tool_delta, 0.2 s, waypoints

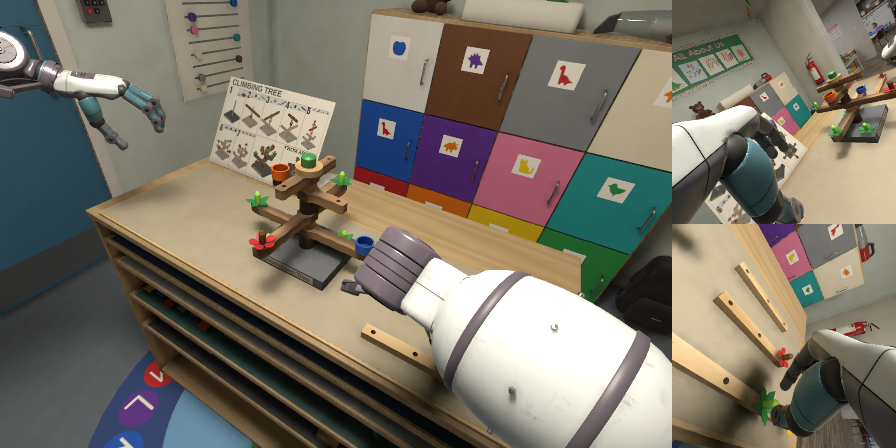R 241 486 322, 38 86 -34, 66 0 75, 13, tips 22 35 153, 23 81 155, 9 55 93. L -439 329 761, 40 91 14, -86 42 -30, 74, tips 22 -11 153, 34 -105 155, 9 -105 155. Base. Camera 572, 4 59 80, 100 -7 0

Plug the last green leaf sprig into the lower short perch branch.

R500499528499501499493t500505500i500496500m500500500 L500500500500500500499t500500500m501501500 B500500500
